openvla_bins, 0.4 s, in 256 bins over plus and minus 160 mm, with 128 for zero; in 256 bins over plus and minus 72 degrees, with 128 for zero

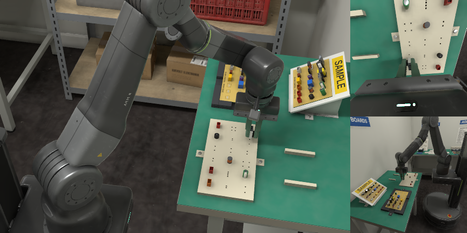R 210 43 1291, -1 72 69, -98 -13 12, 11. Base. Camera 960, 1 -72 -69

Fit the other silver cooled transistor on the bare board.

137 72 164 128 128 128 14 128 128 128
